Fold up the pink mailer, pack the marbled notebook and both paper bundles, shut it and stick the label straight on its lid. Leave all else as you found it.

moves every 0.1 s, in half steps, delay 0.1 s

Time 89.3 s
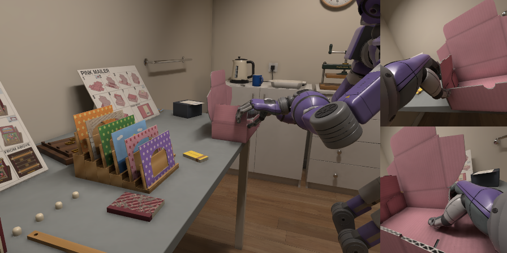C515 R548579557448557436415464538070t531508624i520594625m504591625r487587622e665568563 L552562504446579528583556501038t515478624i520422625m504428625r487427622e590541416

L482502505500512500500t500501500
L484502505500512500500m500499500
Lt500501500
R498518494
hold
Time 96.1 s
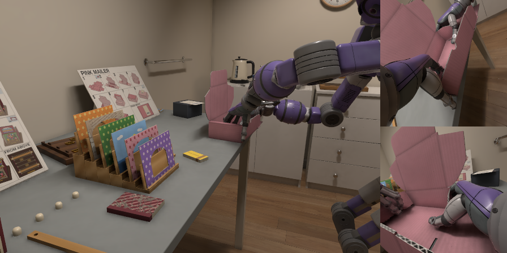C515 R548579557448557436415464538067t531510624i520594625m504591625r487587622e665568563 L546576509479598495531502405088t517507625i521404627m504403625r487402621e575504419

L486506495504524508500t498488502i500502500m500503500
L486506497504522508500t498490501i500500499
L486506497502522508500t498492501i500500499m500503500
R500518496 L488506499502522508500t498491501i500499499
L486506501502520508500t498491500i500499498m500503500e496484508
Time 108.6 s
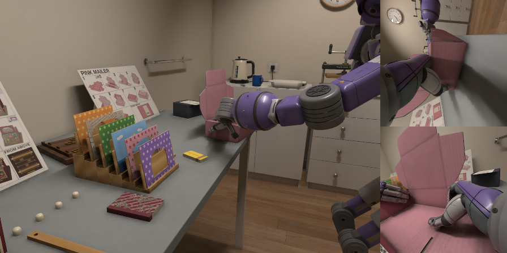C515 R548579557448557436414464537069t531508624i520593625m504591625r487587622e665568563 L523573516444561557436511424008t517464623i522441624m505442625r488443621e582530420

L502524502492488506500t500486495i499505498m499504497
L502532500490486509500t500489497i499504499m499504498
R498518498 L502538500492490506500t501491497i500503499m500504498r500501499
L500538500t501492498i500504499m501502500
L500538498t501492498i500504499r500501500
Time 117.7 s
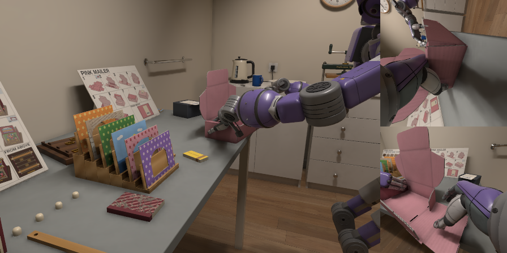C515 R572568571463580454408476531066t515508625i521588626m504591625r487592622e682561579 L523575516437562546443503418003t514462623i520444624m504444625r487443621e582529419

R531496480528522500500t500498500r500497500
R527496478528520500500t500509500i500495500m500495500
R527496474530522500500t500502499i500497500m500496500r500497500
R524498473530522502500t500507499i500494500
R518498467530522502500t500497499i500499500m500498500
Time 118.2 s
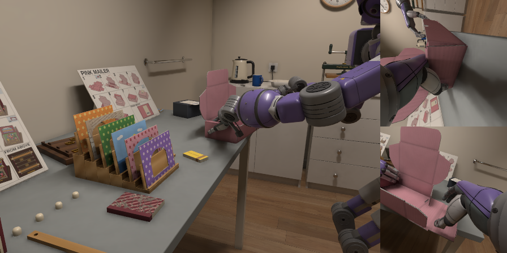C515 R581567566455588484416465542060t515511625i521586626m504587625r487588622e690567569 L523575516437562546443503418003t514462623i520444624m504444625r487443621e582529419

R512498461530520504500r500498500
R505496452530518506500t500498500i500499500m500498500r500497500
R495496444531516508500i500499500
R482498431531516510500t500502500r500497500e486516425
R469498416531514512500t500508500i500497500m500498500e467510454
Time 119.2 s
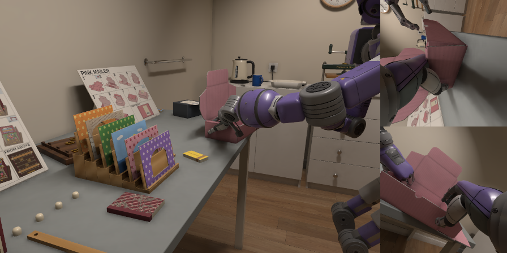C515 R573564533445574538436433538051t515515624i521581626m504582625r487583622e674575542 L523575516437562546443503418003t514462623i520444624m504444625r487443621e582528419

R429502420e427486446
R440502437500498502500e436484466
R463502476e458486500
R476504505e477492513
R481502511e489494511
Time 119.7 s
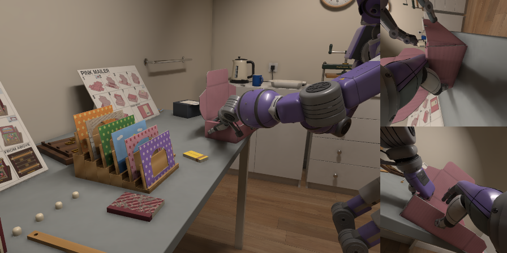C515 R557563516443571540439430537056t515511624i521582626m504582625r487583622e655572534 L523575516437562546443503418003t514462623i520444624m504444625r487443621e582528419

R479502511
R479502509
R483504509t500501500
hold
Rt501506501
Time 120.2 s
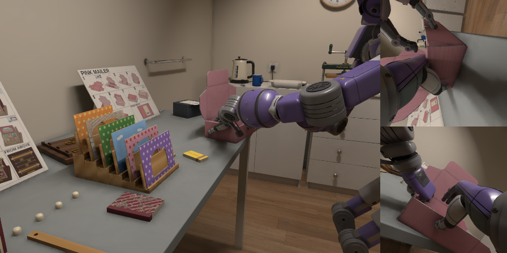C515 R554563518443572539438431536060t514507624i521582626m504582625r487583622e653570536 L523575516437562546443503418003t514463623i520444624m504444625r487443621e582528419

Rt501505501
hold
R500500500t502505500
R510494493t502505500
R521482509t501502500i500499500m500499500r500495500
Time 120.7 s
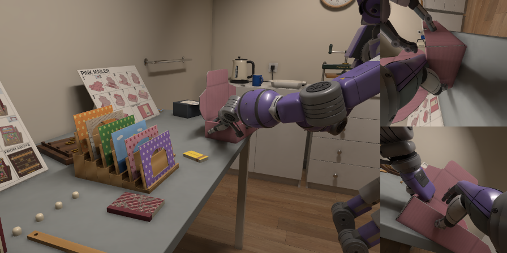C515 R553563519443572539438431537057t515510625i521582626m504582625r487583622e652570536 L523576516436562546443503418003t513462623i520444624m504444625r487443621e582528419

R533468544t500507499i500494499m500495499r500497500
R537464576502502500500t500507499i500493499r500496500e527506556
R535468586502504502500t499502500i500497500m500497500e530502564
R525476589502506504500t499501500i500499500m500500501r500496500e524496571
R518488593504510506500t500510499i500494500m500497500e524492573
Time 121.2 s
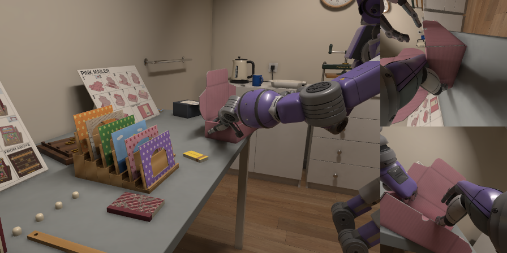C515 R562555531442571541439430537043t516519624i521576625m504577625r488578622e658572545 L523576516437562546443503418003t513462623i520444624m504444625r487443621e582529419

R508498596506512508500t500504500i500496500m500496500r500495500e528490562
R502504600509514510500i500497500m500495500e529490554
R488510595507514510500t500504500i500497500m500498500r500497500e519488545
R465518586504510506500t500499500i500499500m500498500e500486536
R454516569502506504500t500504499i500498500m500498500e487484525
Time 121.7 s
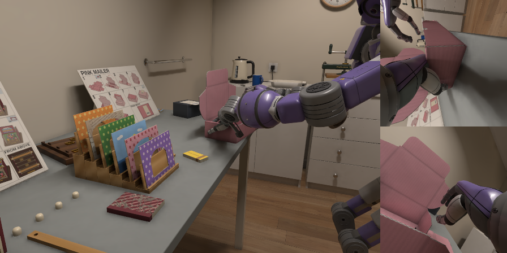C515 R565554557442564550449423539034t515523624i521571625m504573625r488572622e665569561 L523576516436562546443503418003t513462623i520444624m504444625r487443621e582529419

R457510545t500498500i500501500
R463506524
R463504520
R463504520i500501501
R461504520i500502501
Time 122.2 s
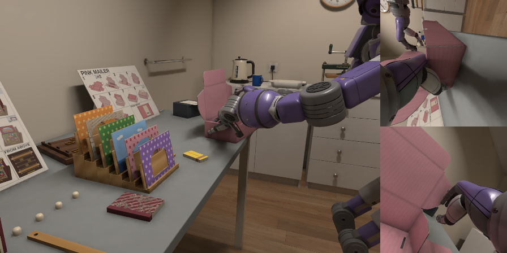C515 R555556569442563553451422539032t515523624i521570625m504571625r488572622e661566565 L523576516436562546443503418003t513462623i520444624m504444625r487443621e582529419

R481504509
R514502491i500504501
R541500478i501504501e528508504
R552498473i501503500
R561496476
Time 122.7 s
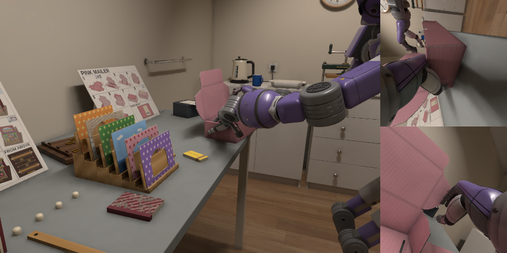C515 R556555569442562552451422539033t515523624i521571626m504571625r488572622e661566565 L523576516437562546443503418003t513462623i520444624m504444625r487443621e582529419

R573494482i500499500
R559496488
R528498494
hold
hold
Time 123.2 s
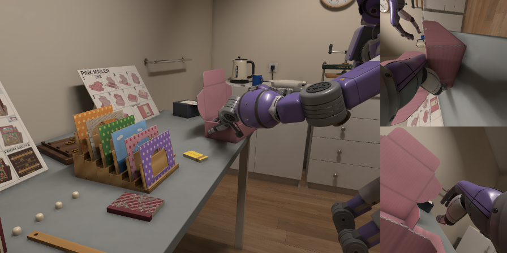C515 R571553564442562552451422539033t515523624i521571626m504571625r488572622e672568566 L523576516436562546443503418003t513462623i520444624m504444625r487443621e582529419

hold
L502510498t503483494i500508497m501505498r500502499
L502488498502502508500t500499500i500501500m500501500r500501500
L506486498498500502500t500501500i500499500m500499500r500499500
L514490495494498492500t500499500i500500499m499500500r500499500
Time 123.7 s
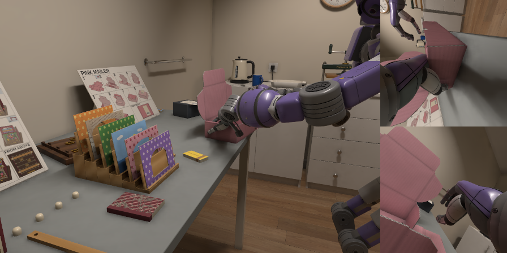C515 R570554565442563552451422539033t515523624i521571626m504571625r488572622e672568566 L523575516436562546443502418005t513464623i521443625m504443625r487443621e582528418

L518498493489498485500t500499499i500500499m500500499
R500502502500500498500t500498500i500501499m500502500r500501500 L514500493487498483500i500499500m500500499
R498506508489496491500e497492516 L514502493485498483500t500505500i500493501m500492500r500492500
R497510514479492485500t500497500i500503500m500503500r500502500 L514502495487498483500t501505500m500493500r500494500e487472511
R497510516473490484500r500502500 L512500499487498483500t502510500i500489500m500490500r500491500
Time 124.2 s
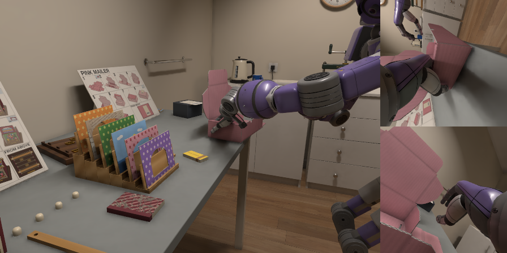C515 R570554565444566550448425541035t515522624i521572625m504572625r488573622e672568567 L527574514444574538444500417011t513466623i521440624m503440625r487440621e579521418

R495510514473488482500t500497500i500503500m500503500r500503500 L510500499489498483500t502504500i500496500m501497500r500497500
R495510514473488482500m500502500 L510502499489500485500t501507501i500492501m501494501r500493500
R497510514473490482500t500497500i500502500m500502500r500503500 L508502500489500487500i500496501
R497512516473490482500i500502500m500502500 L506500504491500486500t500509501i500491500m500491500r500491500
R495512514473488484500t500497500i500503500m500502500r500503500 L506502506491500486500t500502500i500499500m500498500r500498500
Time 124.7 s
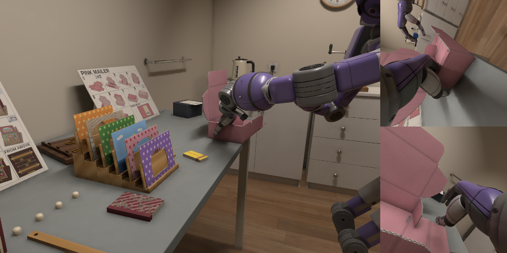C515 R569558568452584526433446551043t515518624i521576625m504576625r488576622e670564573 L530574513455585529445499416033t515476624i521428626m504430626r487429622e577517422

R495514514473488484500t500497500m500502500 L504502506491500488500t500506500i500495500m500495500r500495500
R493516514473490482500i500502500m500502500r500502500 L504502504491500488500t500502500i500499500m500498500r500498500
R493518514473490482500t500498500i500502500m500502500r500502500 L504502504493500490500t500507500i500493500m500493500r500493500
R493520514473490484500t500498500i500502500m500503500r500502500e491482521 L504502504492498492500t500502500i500499500m500498500r500498500
R491528511471492484500t500498500i500502500r500502500e491486517 L506500504492498492500t500506500i500494500m500494500r500494500
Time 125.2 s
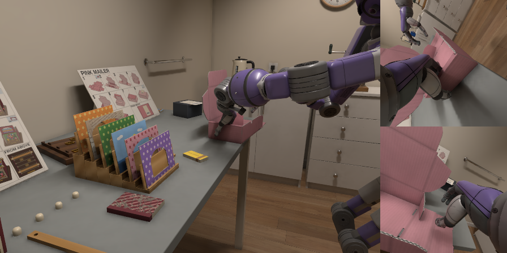C515 R568562571466594499421472554050t515515624i521579625m504579625r487580622e668560578 L531575514465591522445499416046t515484624i521422625m504422626r487422622e575515427

R486536509469494484500t500498500i500502500m500502500r500502500 L506500504492498492500t500502500i500499500m500498500r501498500
R482548505469496486500t500498500 L506500502492500492500t501507500i500493500m500493500r501493500
R480554501471496488500 L506500504492500492500t501502500i500499500m500499500r500498500
R488538499482498493500 L506500502490498495500t500507500i500494500m500494500r500494500
R496512500 L506500502490498495500t500502500i500498500m500498500r500498500
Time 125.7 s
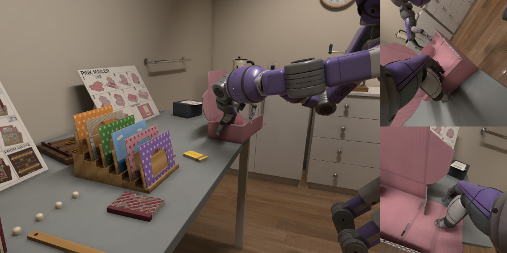C515 R565573572480594471416498554055t515512624i522582625m504582625r487582622e665558579 L533575515471595514446496416060t515490624i521416626m504415626r488415622e574514431

L508498502490498495500t500507500i500493500m500493500r500493500
L506500502490498495500t500503500i500498500m500498500r500498500
L506500502490500495500t500507500i500493500m500493500r500493500
L506500504492500494500t500508500i500493500m500493500r500493500
L504504502
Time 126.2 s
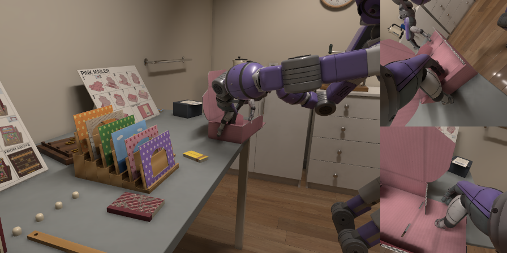C515 R564575572480593469416500554055t515512624i522582625m504582625r487582622e664559579 L535575514475597505447490416073t515497625i521409626m504409626r488409622e573511436

L502510500t500503500
L500512498
L500510500
L500510498
L502510498
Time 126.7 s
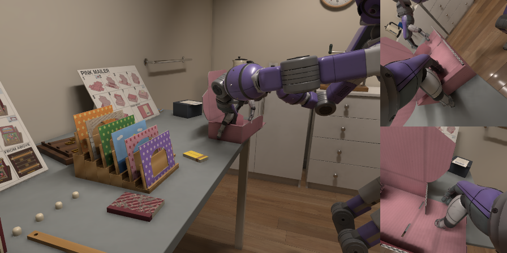C515 R564575572480593469416500554055t515512624i522582625m504582625r487582622e665559579 L536577515477597503447490416085t515504625i521403626m504403626r488403622e573512437

L502514496
L502516494498500500500
hold
L500516496i502500500
hold
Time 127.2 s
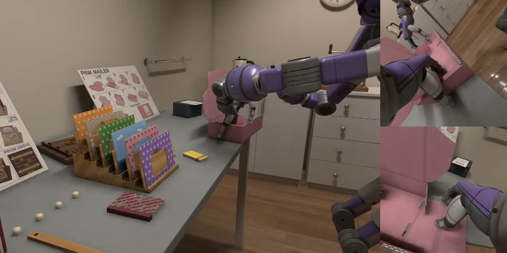C515 R564575572480593469416500554055t515512624i522582625m504582625r487582622e665559579 L536578514477597504447491416086t515504625i519402625m504403626r488403622e574513436

Li503501500
hold
hold
R500500500 Li504501501
Li504502501
R500500500
R500500500
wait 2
L502518498
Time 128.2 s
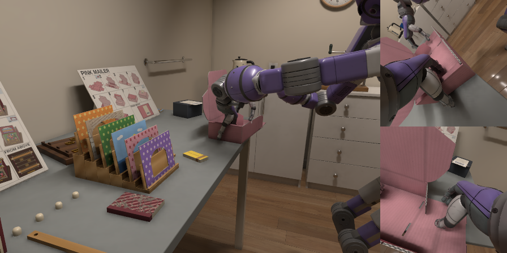C515 R565574571480593469416500554055t515512624i522582625m504582625r487582622e665559579 L536578514477597505447492416086t515504625i520402625m504403626r488403622e574513436

L502522498i504502501
L502526496
hold
L502528496i504502500
hold
hold
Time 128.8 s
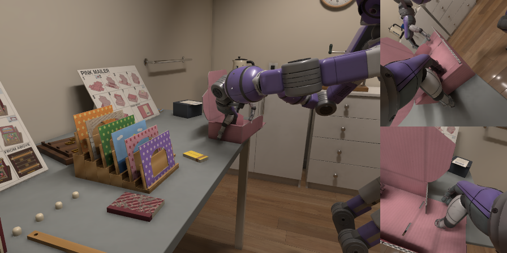C515 R565574571480593469416500554055t515512624i522582625m504582625r487582622e665559579 L536578514478597506447493416086t515504625i520403625m504403626r488403622e574514436

hold
R501502480500498500500
R506506460500494500500 L502528496i505502501
R505506450502494502500
R501504452504496506500
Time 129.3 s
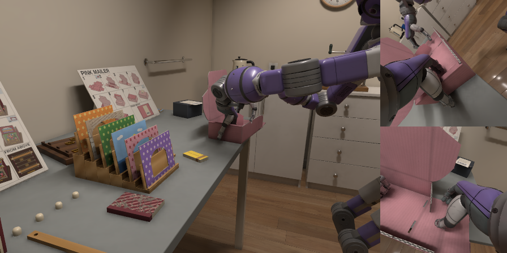C515 R565575567481593468415500552055t515512624i522582625m504582625r487582622e665560578 L536578514478597506447494416086t515504625i521403625m504403626r488403622e574514436

R495502452507498510500 L502530496
R489500453507500514500
R477500455507500516500
R468502464509500515500
R460502474511500517500i499501500
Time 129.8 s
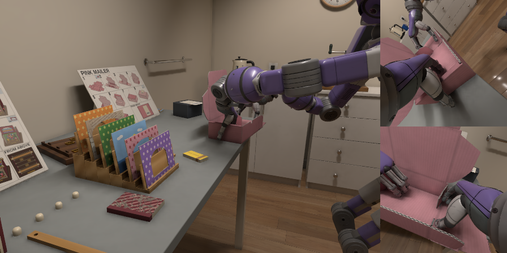C515 R563575554472592474414488550055t515512624i521582625m504582625r487582622e665564571 L536578514478597507447494415086t515504625i521403625m504403626r488403622e574514436

R457502483509500515500
R469502492505500510500
R492502500
R519502511496498494500i501500500
R539500520491498486500m500504500 Li505501502
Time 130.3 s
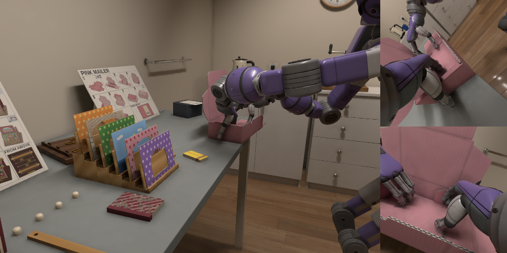C515 R556575551462590480416476549055t515512624i520582625m504580625r487582622e663566566 L536578514478597507447494415086t515504625i521403625m504403626r488403622e574514436

R546498531491500483500m500502500
R541496542493500484500
R535494552493500488500m500499500 Li505501500
R535494556t500499500i500501500m500501500r500501500e535478542 Li505499499
R542496560500500500500m500501500 Li505500499
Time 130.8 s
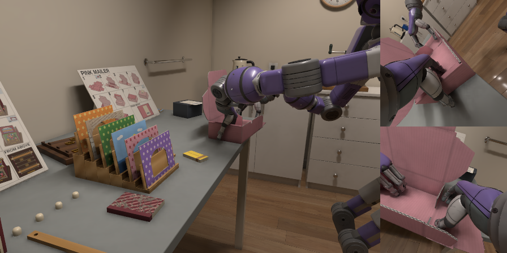C515 R567574559473592473414489550056t515512624i521582625m504583625r487582622e669563574 L536578514478597507447494415086t515504625i521403627m504403626r488403622e574514436

R554498559504500506500t500498500i500502500r500502500 Li504501499
R564496530507500512500m500501500
R566494500509500515500
R544494491
R514498497
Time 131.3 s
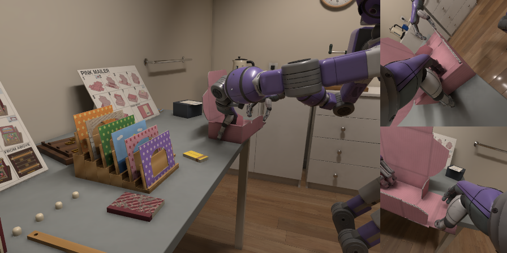C515 R582572569466591477415481550059t515510624i521584625m504584625r487584622e689559580 L536578514478597507447494416086t515504625i521403625m504403626r488403622e574514436

R498502502500500500500
L502530496i505501501
hold
R498504496502500500500t500501500i500499500m500499500r500499500
R496510474516504499500
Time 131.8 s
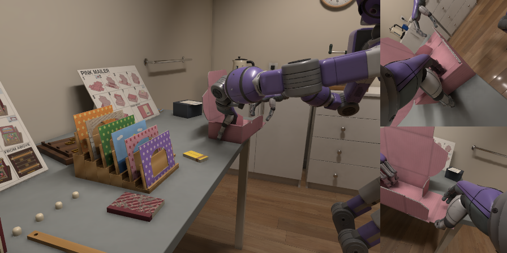C515 R584572568464591478416479550060t515510624i521584625m504584625r487584622e692559580 L536578514478597507447494415086t515504625i521403625m504403626r488403622e574514436

R493514452526506498500
R485508455520506499500
R480504465
R478502475502500500500 Li504501502
R477502481
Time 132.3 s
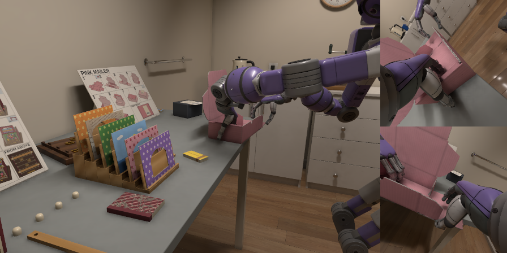C515 R582573560464593492417473549058t515510624i521583625m504583625r487583622e686565572 L536578514478597507447494415086t515504625i521403625m504403626r488403622e574514436

R470502498 Li504500501
R461500518
R453500521498500498500
R451500515496500496500 Li504500500
R450502503496500494500 Li504500499
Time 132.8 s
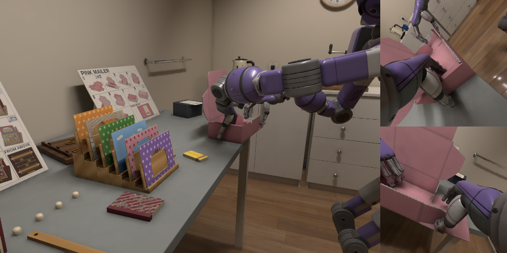C515 R573573560465593492417473549059t515509624i521583625m504583625r487583622e677566571 L536578514478597507447494415086t515504625i521403627m504403626r488403622e574514436

R449502491496500492500
R453502479496500492500t501503500 Li504500499
R460504470496500492500t501503501
R470504460496500492500t502504501
R479504455496500492500e463498478
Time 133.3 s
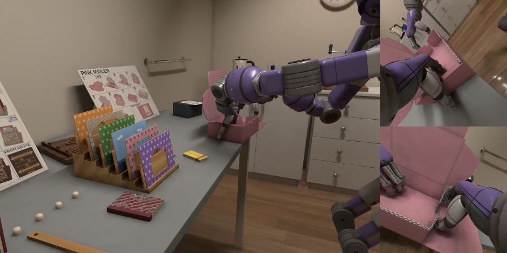C515 R562574556471595488415481550059t514509624i521583625m504583625r487583622e663565567 L536578514478597507447494416086t515504625i521403625m504403626r488403622e574514436

R493506452493500490500
R503506454493500490500t502501500
R504504472t502500500
R500502494t502499500i500500501 Li504500501
R496500526504500504500t502498500
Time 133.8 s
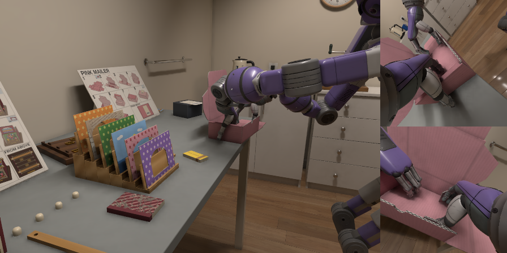C515 R561574545478596483414489551055t515513625i521583625m504583625r487583622e656566562 L536578514478597507447494416086t515504625i521403625m504403626r488403622e574514436

R493498554507500510500
R504496564507500514500t500497499
R518496565509502514500t499498499
R533494554511502513500t498499500i500501499
R545492545513500513500
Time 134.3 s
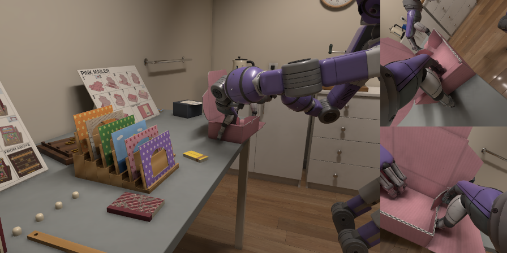C515 R562573558470595489416479550057t516511624i521583626m504583625r487583622e663565568 L536578514478597507447494416086t515504625i521403625m504403626r488403622e574514436

R553490541513502511500
R550488535513502509500e564490526
R531494522508502506500
hold
L502532496
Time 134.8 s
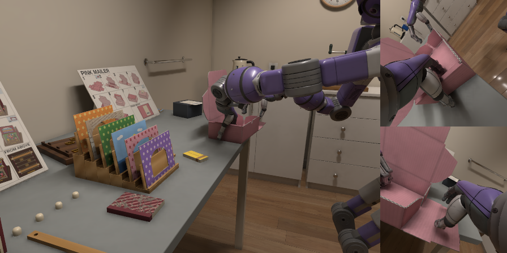C515 R574570568461592499419466548058t515510625i521584625m504583625r487583622e680564574 L536578514478597507447494416086t515504625i521403625m504403626r488403622e574514436

hold
hold
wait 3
R498504502
hold
hold
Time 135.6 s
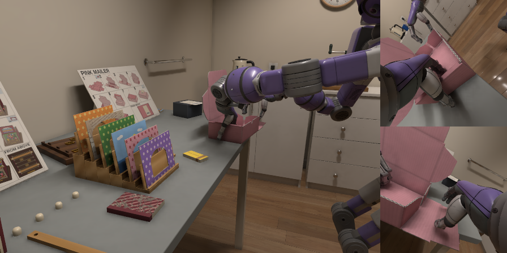C515 R574571568461592500419466548058t515510625i521584625m504583625r487583622e680564574 L536578514478597507447494416086t515504625i521403625m504403626r488403622e574514436

hold
R518504507510504501500 Li504501501
R539506512520506505500
R547508511524508507500
R547510511525508509500
R547510513522508507500
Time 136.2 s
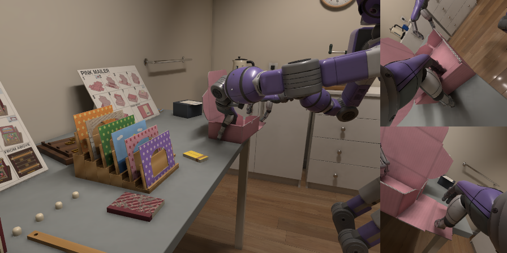C515 R581571570458590512422457547058t515510625i521584625m504583625r487583622e688565573 L536578514478597507447494416086t515504625i521403626m504403626r488403622e574514436

R545512513522508507500
R531524510516504507500
R515538509508502506500e537496488
R507546512504500506500e529498488 Li504500500
R501542512e521502487
